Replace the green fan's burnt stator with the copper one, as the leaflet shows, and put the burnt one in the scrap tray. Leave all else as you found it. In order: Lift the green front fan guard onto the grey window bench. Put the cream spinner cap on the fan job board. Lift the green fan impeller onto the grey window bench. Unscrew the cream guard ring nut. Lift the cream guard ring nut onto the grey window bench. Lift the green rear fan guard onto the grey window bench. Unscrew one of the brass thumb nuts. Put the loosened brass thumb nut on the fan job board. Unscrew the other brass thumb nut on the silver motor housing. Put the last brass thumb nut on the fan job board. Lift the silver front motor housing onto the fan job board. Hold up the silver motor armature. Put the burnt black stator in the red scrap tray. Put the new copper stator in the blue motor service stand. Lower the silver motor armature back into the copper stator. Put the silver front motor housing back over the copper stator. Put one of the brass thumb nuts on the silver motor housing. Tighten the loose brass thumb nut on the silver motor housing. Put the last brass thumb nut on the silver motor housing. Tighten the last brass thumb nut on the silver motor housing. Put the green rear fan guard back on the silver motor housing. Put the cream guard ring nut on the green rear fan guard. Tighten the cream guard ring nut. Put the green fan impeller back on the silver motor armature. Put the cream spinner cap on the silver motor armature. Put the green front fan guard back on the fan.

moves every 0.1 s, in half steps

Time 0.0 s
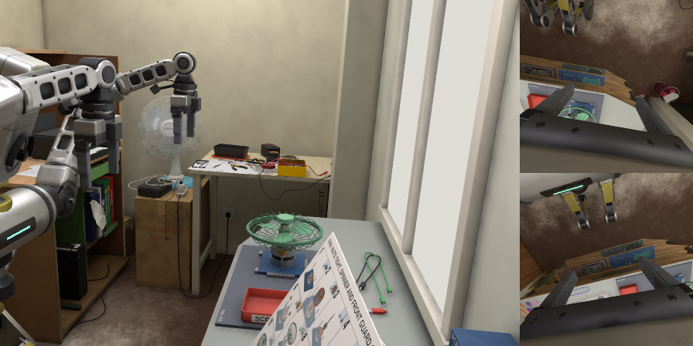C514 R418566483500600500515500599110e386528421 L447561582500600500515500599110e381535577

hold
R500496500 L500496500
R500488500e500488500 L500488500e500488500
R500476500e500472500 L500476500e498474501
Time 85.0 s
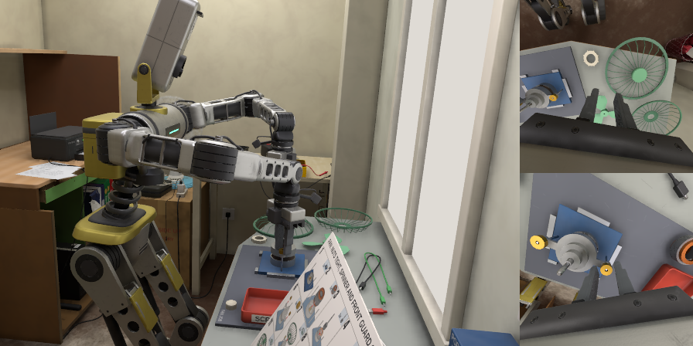C514 R520624534500600500544500410029e479552477 L520602603500600500548500588028e495542671

R500500500500612500500
R500500500500614500500e499496498
R500502500500614500500
R500500500499612498500
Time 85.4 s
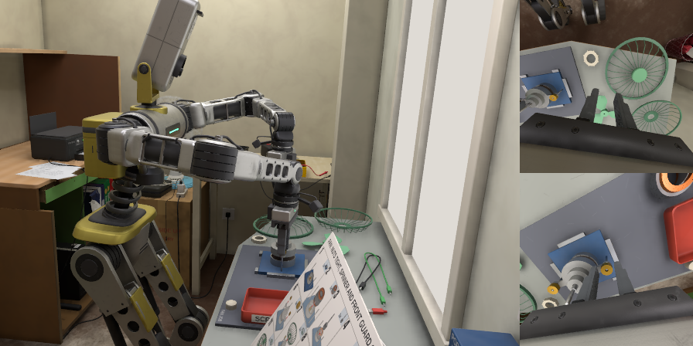C514 R520624534500600500462500407029e479551477 L520602603500600500548500588028e495542671

R500500500500604500500
R500500500500566500500
hold
R500500500500504500500
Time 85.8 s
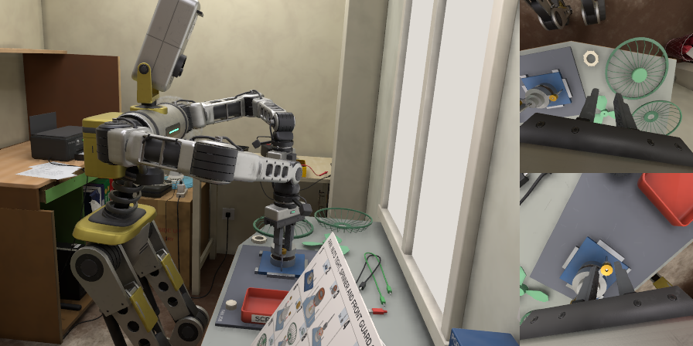C514 R520624534500600500429500429029e479552477 L520602603500600500548500588028e495542671

hold
hold
R500500500500484500485
R500500500500462500500
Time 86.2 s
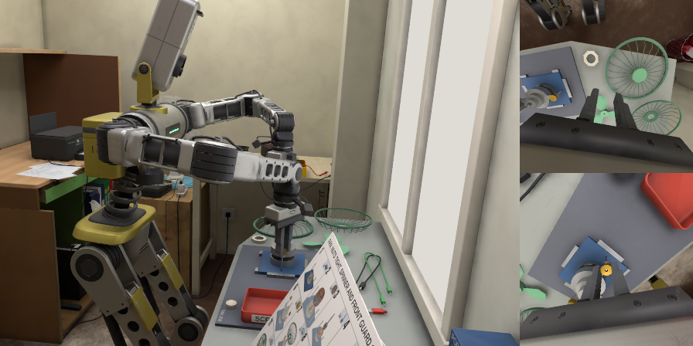C514 R520624533500600500435500424019e479552477 L520602603500600500548500588028e495542671

R501500502500432500500e501494502 Le500502500
R501500502500404500500
R500500500500390500500
R500500500500388500500
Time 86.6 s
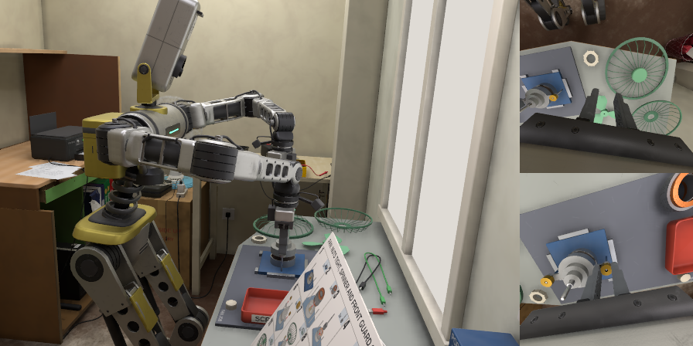C514 R520624534500600500499500400019e479551477 L520602603500600500548500588028e495542671

R500500500500388500500
R500500500500388500500
R500500500500386500500e499498498
R500500500500386500500
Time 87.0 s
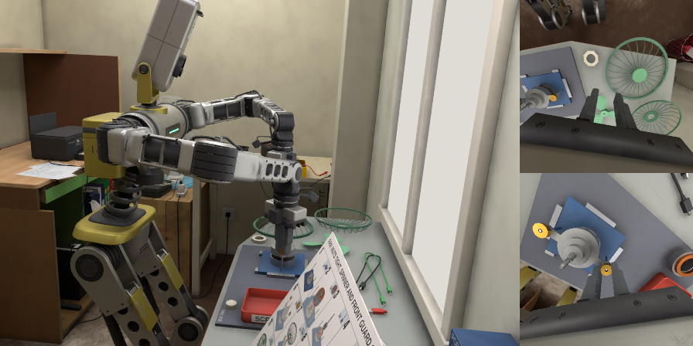C514 R520624534500600500574500433019e479552477 L520602603500600500548500588028e495542671

R500500500500388500500
R500500500500388500500
R500500500500388500500e500498500
R500500500500388500500 Le502508499
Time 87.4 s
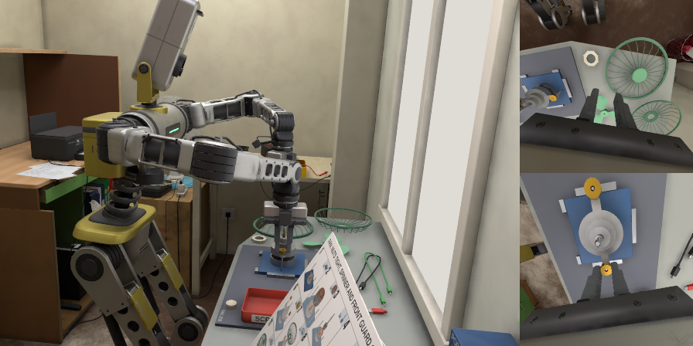C514 R520624534500600500600500509019e479552477 L520602603500600500548500588028e495542671

R500500500500386500500
R500500500500386500500
R500500500500388500500
R500500500500388500500e501496502
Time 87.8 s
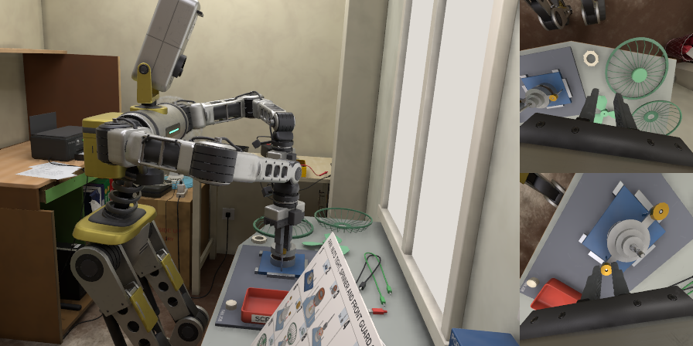C514 R520624534500600500561500580019e479552477 L520602603500600500548500588028e495543671

R501500502498388501500
R501500502498388501500
R501500502500386500500
R501500502500386500500
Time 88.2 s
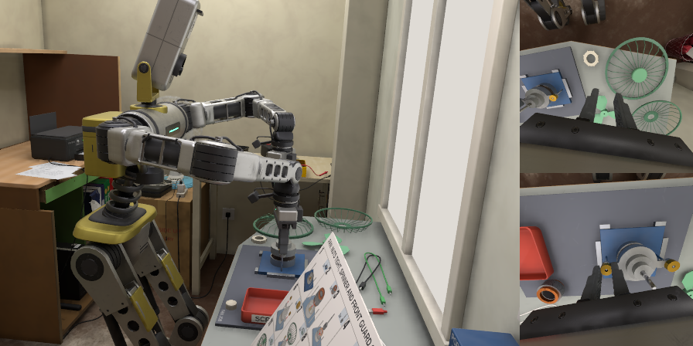C514 R520624534500600500482500598019e479552477 L520602603500600500548500588028e495542671

R501500502500388500500
R501500502500396500500
R501500502500434500500
R501500502500474500500
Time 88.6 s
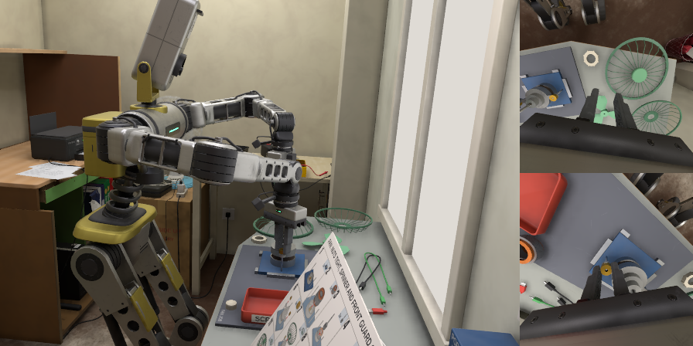C514 R520624533500600499429500571019e479552477 L520602603500600500548500588028e495542671

hold
hold
R501500502502516499510
R501500502502538499500e500494500 Le498500501
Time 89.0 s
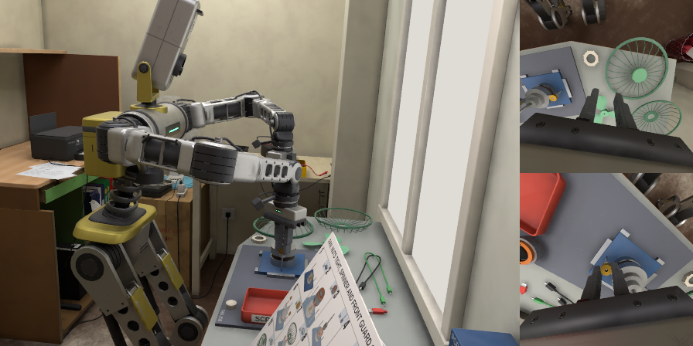C514 R520624534500600500434500575029e479552477 L520602603500600500548500588028e495542671

R501500502500570500500
R500500500500596500500
R500500500500610500500
R499500498500612500500
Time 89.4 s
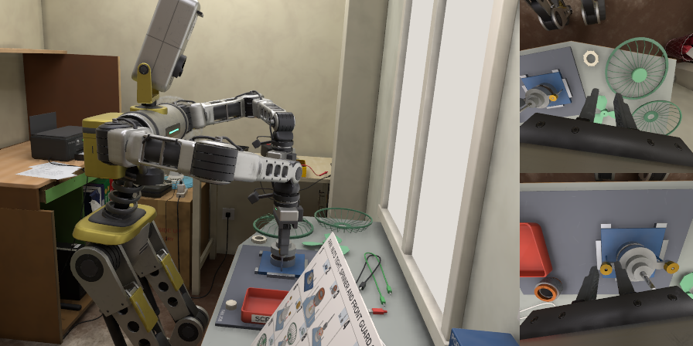C514 R520624534500600499499501600029e479552477 L520602603500600500548500588028e495542671

R500500500500612500500e499498498
R500500500502612499500
R500500500502612499500
R500500500500614500500e499498498
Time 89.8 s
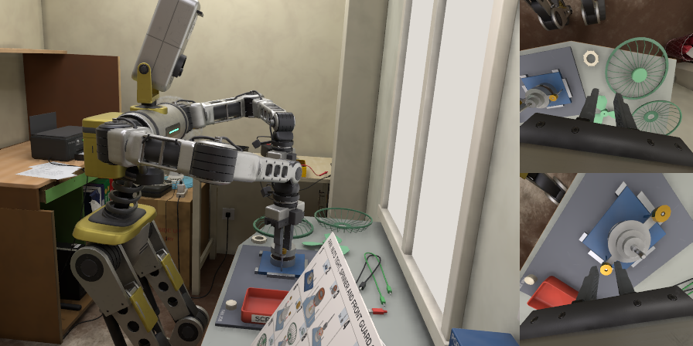C514 R520624534500600500573500568029e479552477 L520602603500600500548500588028e495542671

R500500500500614500500
R501500502500612500500
R500500500500612500500e500496500 Le498500501
R500500500500612500500
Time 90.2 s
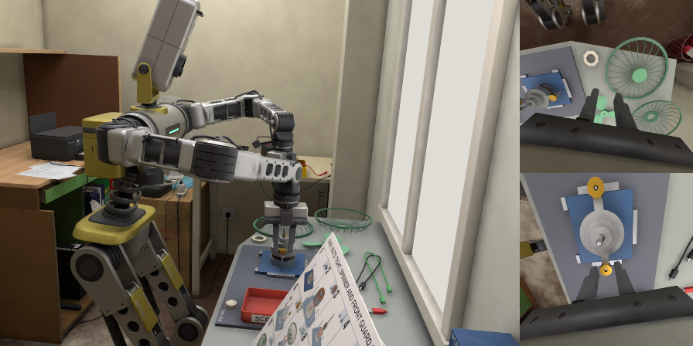C514 R520624534500600500600500492029e479552477 L520603603500600500548500588028e495542671

R500500500500612500500
R500500500500612500500
R500500500500612500500
R500500500500612500500
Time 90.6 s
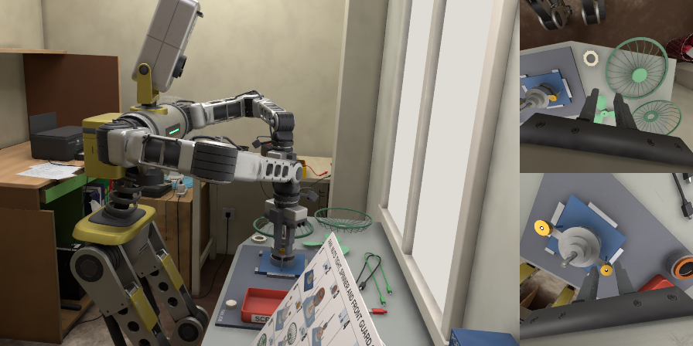C514 R520624534500600500561500421029e479552477 L520602603500600500548500588028e495542671

R500500500500612500500e499496498
R500500500500614500500
R500500500499614498500
R500500500499612498500
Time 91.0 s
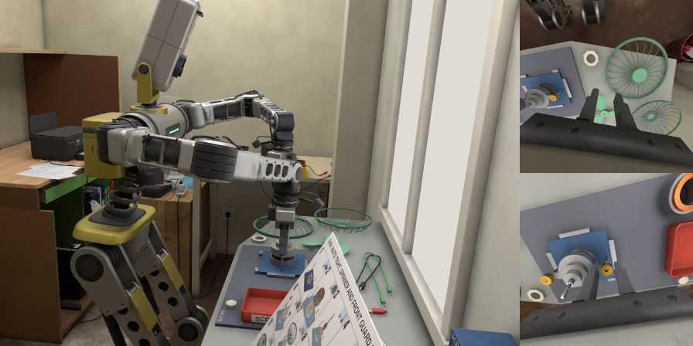C514 R520624534500600500483500402029e479552477 L520602603500600500548500588028e495542671

R500500500500612500500e499496498
R500500500500604500500
R500500500500566500500
hold
